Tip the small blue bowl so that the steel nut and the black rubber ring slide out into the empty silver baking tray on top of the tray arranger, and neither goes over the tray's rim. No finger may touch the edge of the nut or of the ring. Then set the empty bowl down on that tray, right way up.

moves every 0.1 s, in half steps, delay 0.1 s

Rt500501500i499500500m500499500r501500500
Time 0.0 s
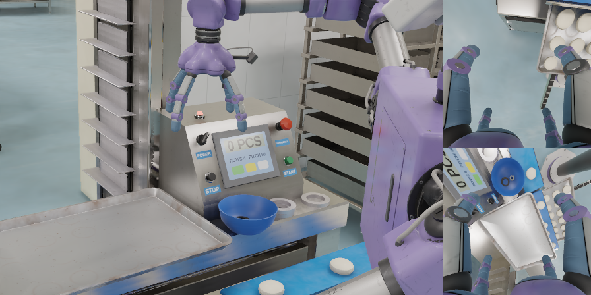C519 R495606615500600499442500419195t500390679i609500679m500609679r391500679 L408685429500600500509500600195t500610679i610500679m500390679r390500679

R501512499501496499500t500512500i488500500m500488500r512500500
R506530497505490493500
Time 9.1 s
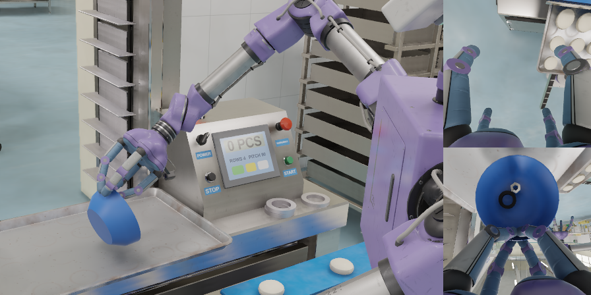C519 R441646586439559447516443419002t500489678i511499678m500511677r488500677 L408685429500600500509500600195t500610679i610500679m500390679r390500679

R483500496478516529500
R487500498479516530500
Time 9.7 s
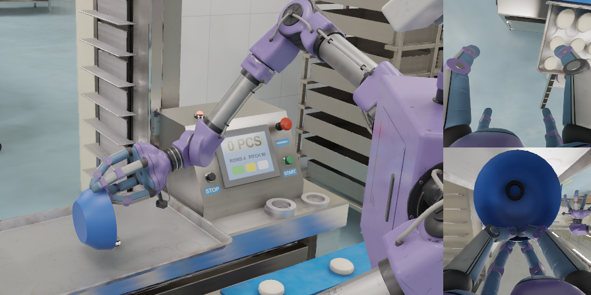C519 R436644585415521451523432431002t500489678i510499677m499511678r488500677 L408685429500600500509500600195t500610679i610500679m500390679r390500679

R506502500486514526500
R507502502486514523500
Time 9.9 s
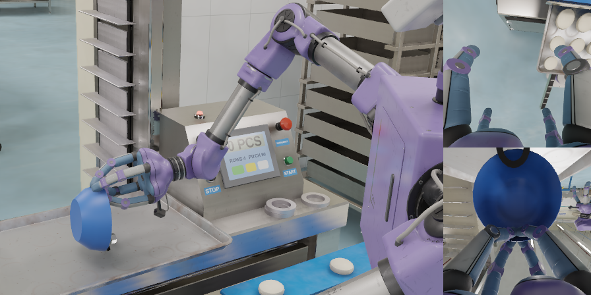C519 R436644586411509456526431433002t500489677i510499677m499511678r488500677 L408685429500600500509500600195t500610679i610500679m500390679r390500679

R507502502489512521500
R507502502491508517500
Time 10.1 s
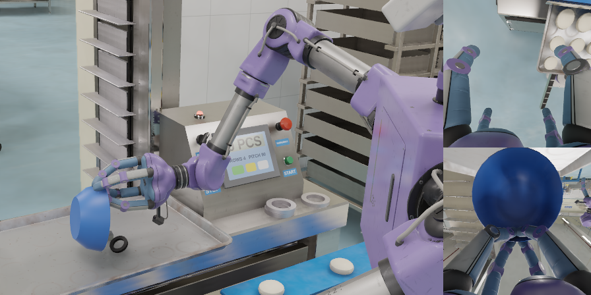C519 R436644586408500460528430435002t500489677i510499677m499511678r488500677 L408685429500600500509500600195t500610679i610500679m500390679r390500679

Rt500522485m507473480r524489483
hold
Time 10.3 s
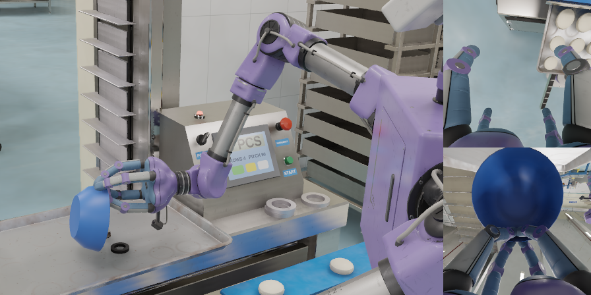C519 R437645587408495462530430436002t500489677i510499677m499511678r488500677 L408685429500600500509500600195t500610679i610500679m500390679r390500679

hold
R500498500499500501500
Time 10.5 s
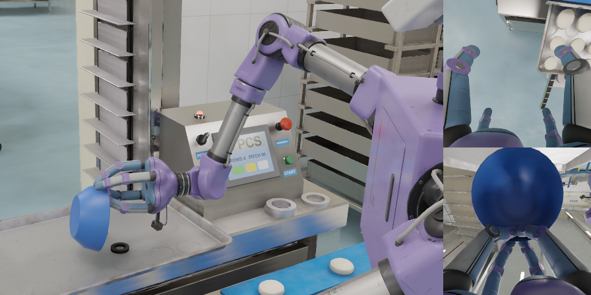C519 R437644587408494462531430436002t500489677i510499677m499511678r488500677 L408685429500600500509500600195t500610679i610500679m500390679r390500679

hold
hold
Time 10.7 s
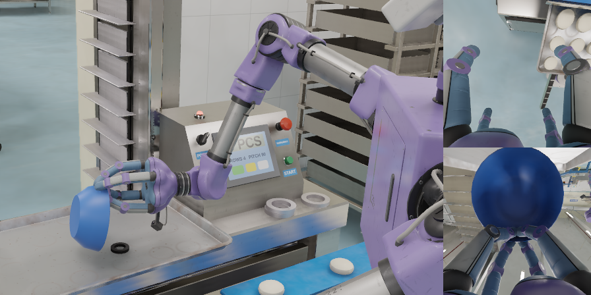C519 R437644587408494462531429436002t500489677i510499677m499511678r488500677 L408685429500600500509500600195t500610679i610500679m500390679r390500679

Rr523488484
hold
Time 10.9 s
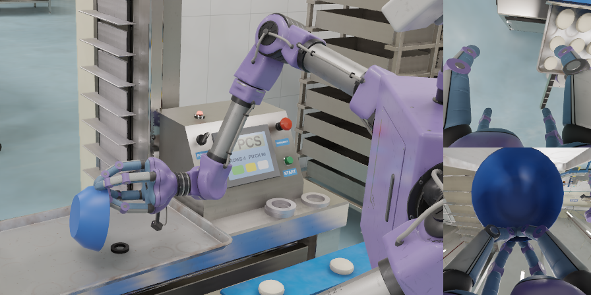C519 R437644587408494462531429436002t500489677i510499677m499511678r488500677 L408685429500600500509500600195t500610679i610500679m500390679r390500679

hold
hold
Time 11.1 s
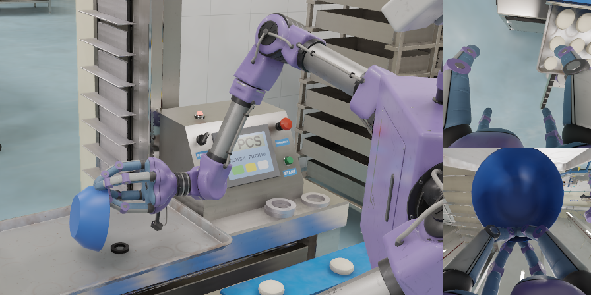C519 R437644587408494462531429436002t500489677i510499677m499511678r488500677 L408685429500600500509500600195t500610679i610500679m500390679r390500679

hold
hold
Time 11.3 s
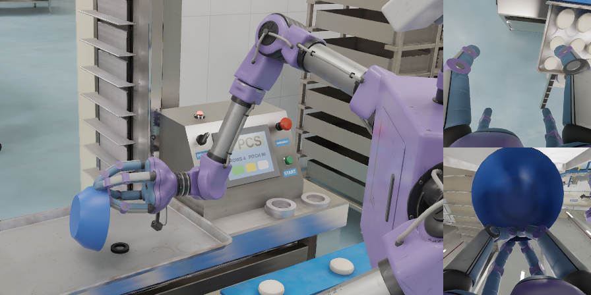C519 R437644587408494462531429436002t500489677i510499677m499511678r488500677 L408685429500600500509500600195t500610679i610500679m500390679r390500679

hold
hold
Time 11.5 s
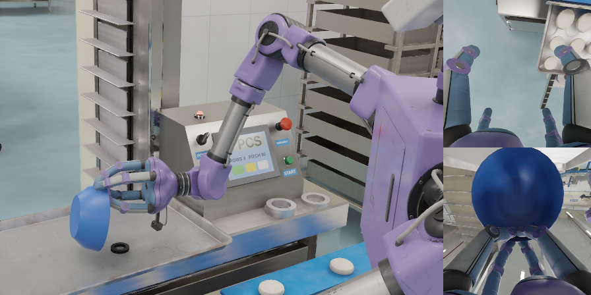C519 R437644587408494462531429436002t500489677i510499677m499511678r488500677 L408685429500600500509500600195t500610679i610500679m500390679r390500679

hold
hold
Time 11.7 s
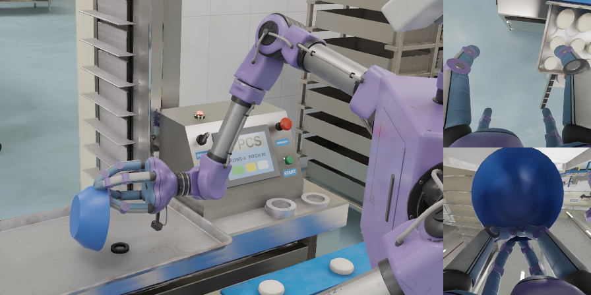C519 R437644587408494462531429436002t500489677i510499677m499511678r488500677 L408685429500600500509500600195t500610679i610500679m500390679r390500679

Rt500522484i468505475m508473480r523487484
hold
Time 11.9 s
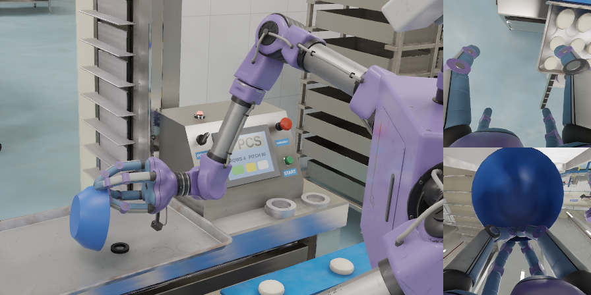C519 R437644587408494462531429436002t500489677i510499677m499511678r488500677 L408685429500600500509500600195t500610679i610500679m500390679r390500679

hold
hold
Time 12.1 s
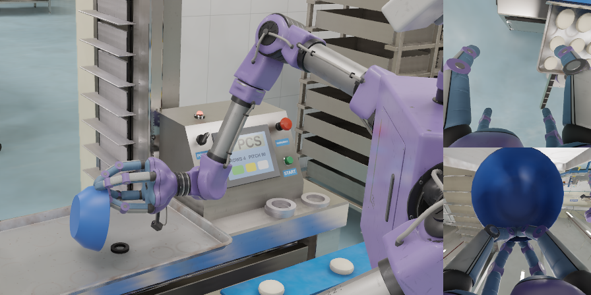C519 R437644587408494462531429436002t500489677i510499677m499511678r488500677 L408685429500600500509500600195t500610679i610500679m500390679r390500679

R497498494511496500500
R496496490524490500500
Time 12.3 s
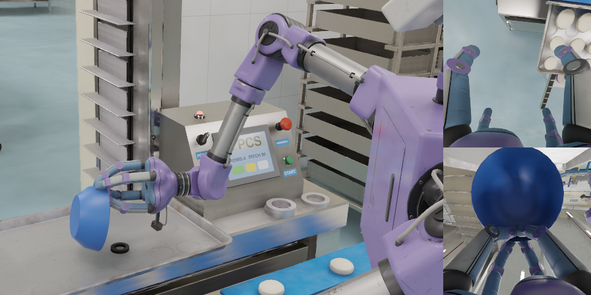C519 R437644586408494462531430436002t500489677i510499677m499511678r488500677 L408685429500600500509500600195t500610679i610500679m500390679r390500679

R496494490531488498500
R498494491534486496500
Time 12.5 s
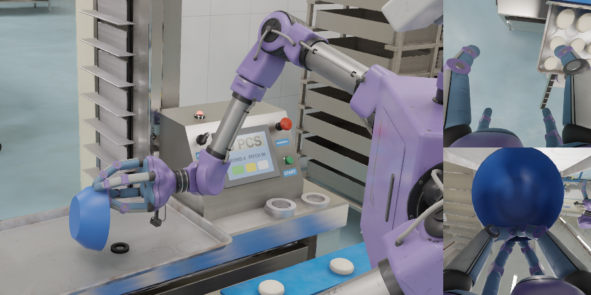C519 R437644585409499458533437430002t500489677i510499677m499511678r488500677 L408685429500600500509500600195t500610679i610500679m500390679r390500679

R499496493534484496500
R499496496534484496500
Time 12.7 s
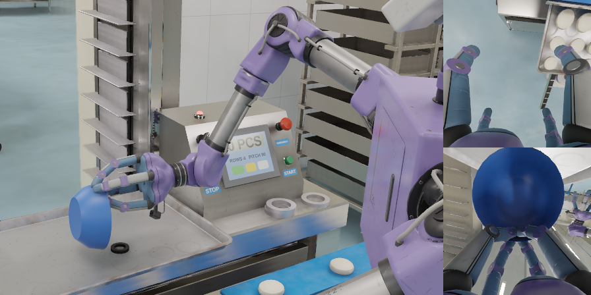C519 R436644584412507453536446424002t500489677i510499677m499511678r488500677 L408685429500600500509500600195t500610679i610500679m500390679r390500679

R499494499534484496500m509473481r522486485
R500494500534484496500
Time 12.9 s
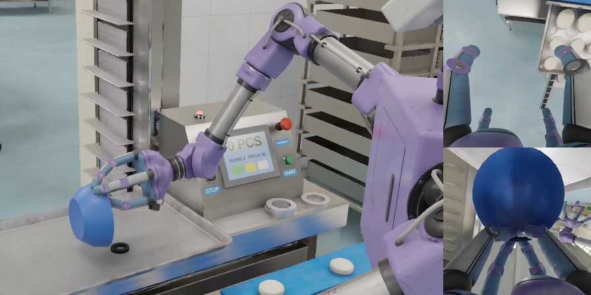C519 R436644583414512450539453421002t500489677i510499677m499511678r488500677 L408685429500600500509500600195t500610679i610500679m500390679r390500679

R503496503534484496500
R504496507534482496500
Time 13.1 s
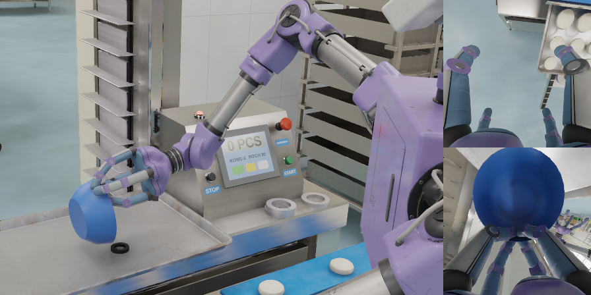C519 R437644583418523447544465417002t500489677i510499677m499511678r488499677 L408685429500600500509500600195t500610679i610500679m500390679r390500679

R505496509534482496500
R507498513536484494500
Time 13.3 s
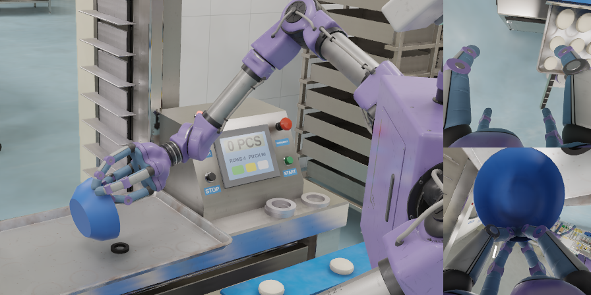C519 R437644584423531445549475417002t500489677i510499677m499511678r488499677 L408685429500600500509500600195t500610679i610500679m500390679r390500679

R508500514536484494500
R509500516533482494500
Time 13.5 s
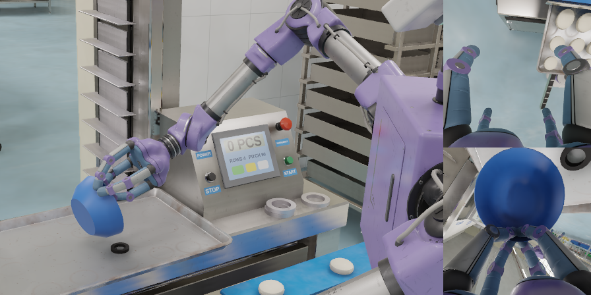C519 R438644585427540445554485417003t500489677i510499677m499511678r488499677 L408685429500600500509500600195t500610679i610500679m500390679r390500679

R511502517533482494500
R512502522536484494500m511473480
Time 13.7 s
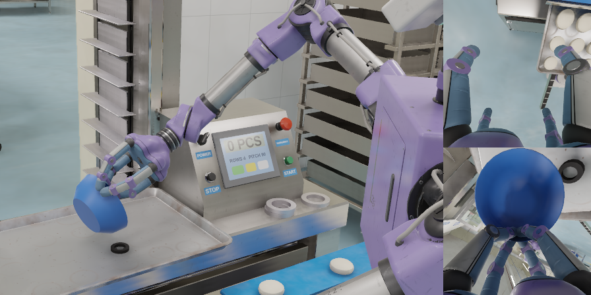C519 R439645587432549445559494420003t500489677i510499677m499511678r488499677 L408685429500600500509500600195t500610679i610500679m500390679r390500679

R513504523536484494500
R513504523534484493500
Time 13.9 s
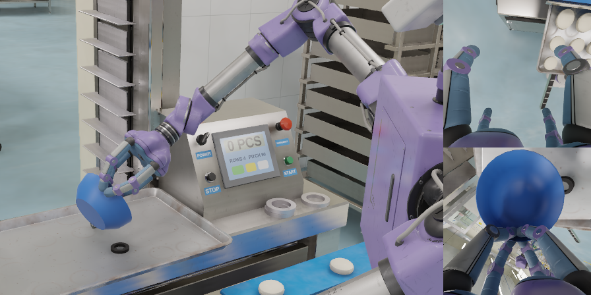C519 R441646590436557449564503423003t500489677i510499677m499511678r488499677 L408685429500600500509500600195t500610679i610500679m500390679r390500679

R516506523536486492500
R517508525536486492500
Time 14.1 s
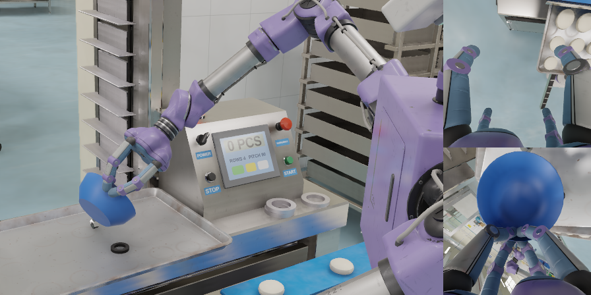C519 R443647592441565453568510428003t500489677i510499677m499511678r488499677 L408685429500600500509500600195t500610679i610500679m500390679r390500679

R519510526536484492500
R519512526536486492500
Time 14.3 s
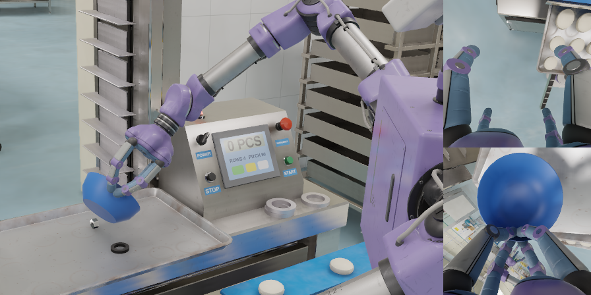C519 R445648595445573459573517433003t500488677i510499677m499511678r488499677 L408685429500600500509500600195t500610679i610500679m500390679r390500679

R522514526536486492500
R522514526536486492500
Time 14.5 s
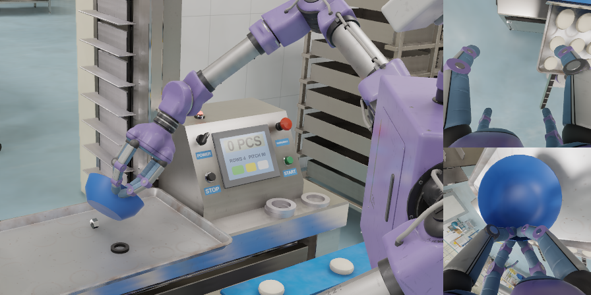C519 R447650598449579466577523440003t500488677i510499677m499511678r488499677 L408685429500600500509500600195t500610679i610500679m500390679r390500679

R522518526537488490500t500523484m512474481r521488485
R524520526537488490500
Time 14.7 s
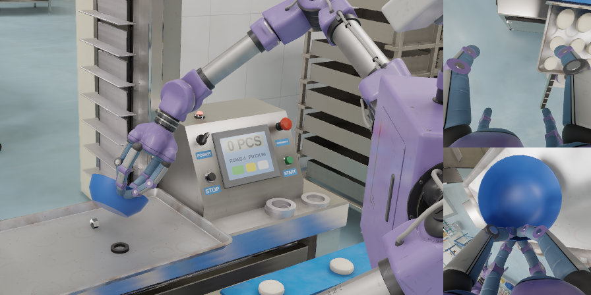C519 R449652601453583472579527445003t500488677i510499677m499511678r488499677 L408685429500600500509500600195t500610679i610500679m500390679r390500679

R524522526537488490500
R523526525537488487500
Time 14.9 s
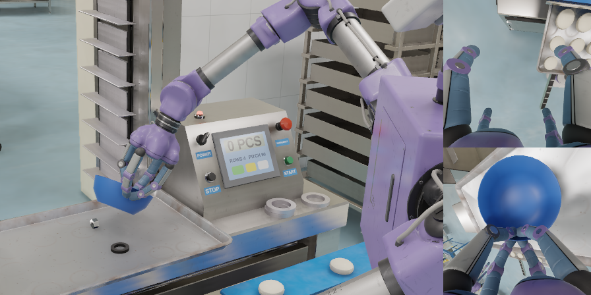C519 R453655605458589484583532455003t500488677i510499677m499511678r488499677 L408685429500600500509500600195t500610679i610500679m500390679r390500679

R525528524537488487500
R526530522537490487500
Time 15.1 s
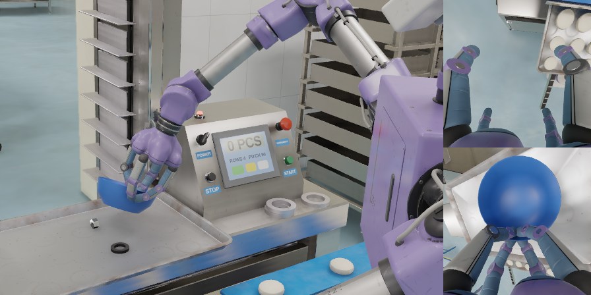C519 R455658608462592495587533463003t500488677i510499677m499511678r488499677 L408685429500600500509500600195t500610679i610500679m500390679r390500679

R525532521536490489500
R522532521534490487500
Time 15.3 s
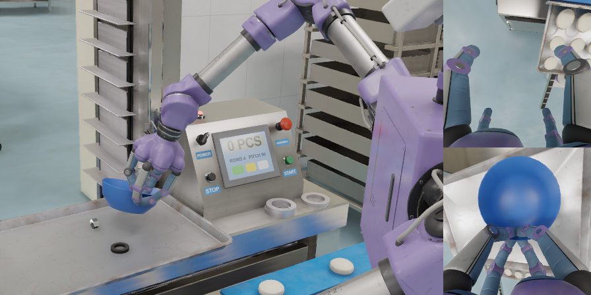C519 R458660611465594503589534469003t500488677i510499677m499511678r488499677 L408685429500600500509500600195t500610679i610500679m500390679r390500679

R522534518533490486500
R519534515532490487500i468504475m513474481
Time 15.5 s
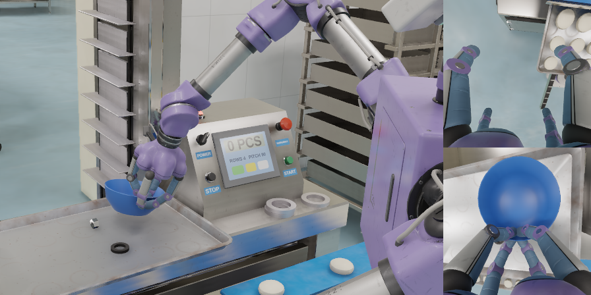C519 R461665614470594516592533478003t500488677i510499677m499511678r488499677 L408685429500600500509500600195t500610679i610500679m500390679r390500679

R515536511526492490500
R514536509520494492500
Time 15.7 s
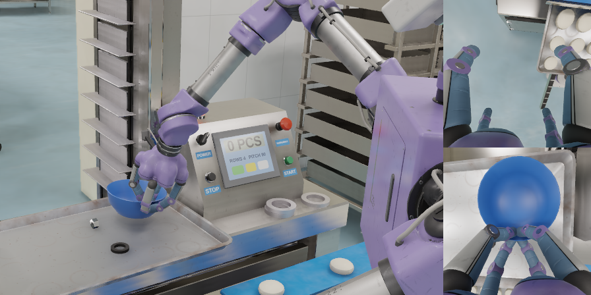C519 R462669616474593525594531485003t500488677i510499677m499511678r488499677 L408685429500600500509500600195t500610679i610500679m500390679r390500679

R510528505512496495500
R506520500506498497500
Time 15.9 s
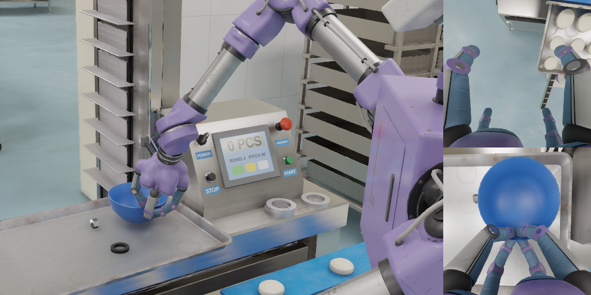C519 R464673617476592530595529489003t500488677i510499677m499511678r488499677 L408685429500600500509500600195t500610679i610500679m500390679r390500679

hold
R500502500m514475481r520487486
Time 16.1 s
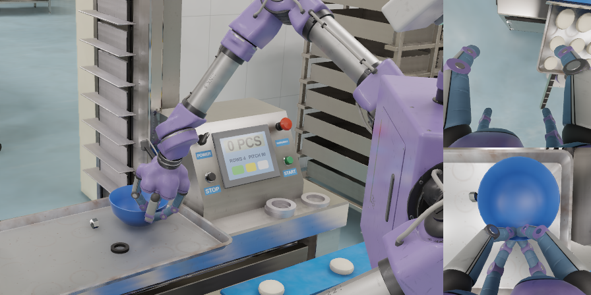C519 R464674617476592531595528489003t500488677i510499677m499511678r488499677 L408685429500600500509500600195t500610679i610500679m500390679r390500679

R500498500503500500500
hold
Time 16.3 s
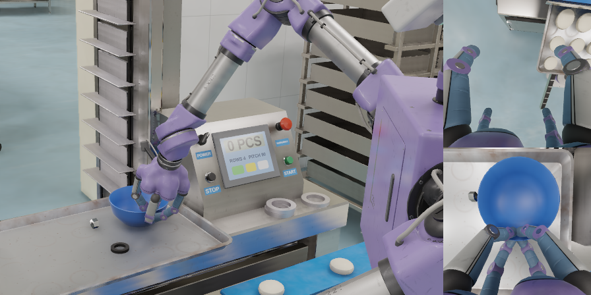C519 R464675617476592531595528489003t500488677i510499677m499511678r488499677 L408685429500600500509500600195t500610679i610500679m500390679r390500679

hold
R499500501500500500500t500518488i475503482m506479486r516496490
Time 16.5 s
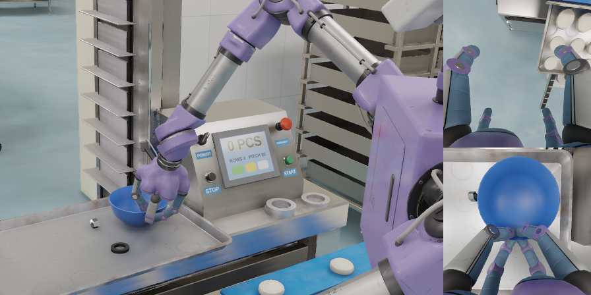C519 R464675617477592531596528490003t500488677i510499677m499511678r488499677 L408685429500600500509500600195t500610679i610500679m500390679r390500679

R499502501t500506497i491501495m504493496r505497497
Rt500499500i501500500m500501500r499500500
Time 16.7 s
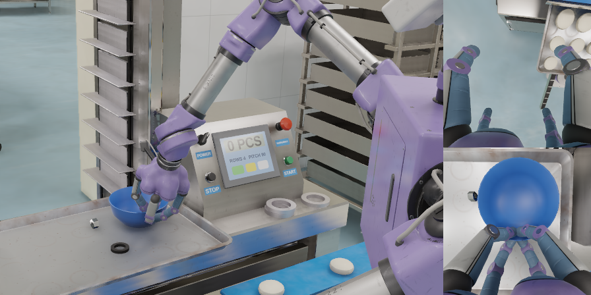C519 R464675617477592531596527490003t500488677i510499677m499511678r488499677 L408685429500600500509500600195t500610679i610500679m500390679r390500679

Rt500497500i503500500m500503500r497499500
Rt500496499i504501499m501505499r495499499
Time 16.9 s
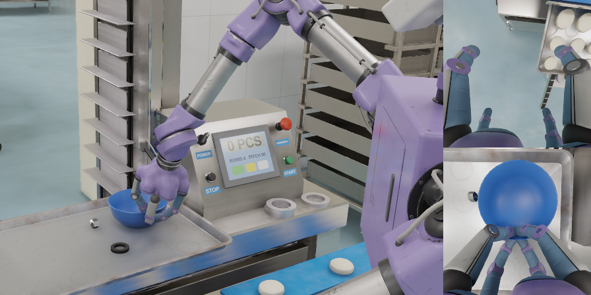C519 R464675617477592531596527490005t500487678i512498678m499512678r487500678 L408685429500600500509500600195t500610679i610500679m500390679r390500679

R500498500t500482500i519502500m502519500r482499500
R502488496t500477500i525502500m502525500r475500500
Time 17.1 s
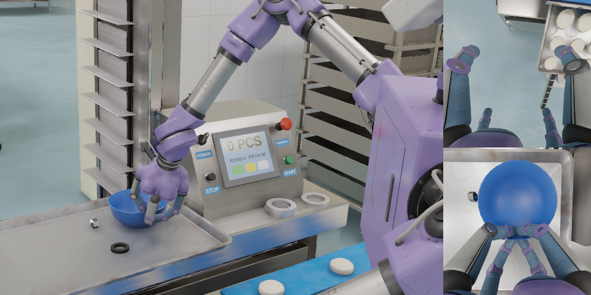C519 R464675617477592531596528490012t500483678i515499677m499515677r483500677 L408685429500600500509500600195t500610679i610500679m500390679r390500679

R507472490t500485501i518501502m501518502r484501502
R515446481t500495501i508500502m500507502r494501502
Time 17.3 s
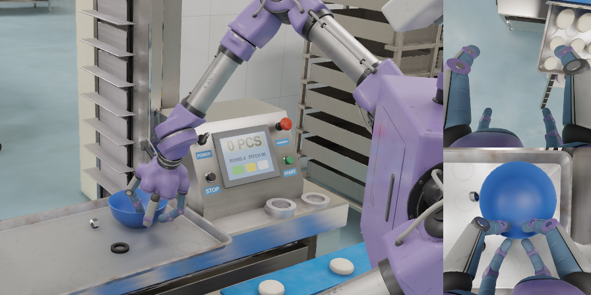C519 R464673617477592531595528490046t500466678i531500677m500531677r467499677 L408685429500600500509500600195t500610679i610500679m500390679r390500679

R519424474t500501501i501500501m500501501
R521418473t500501500
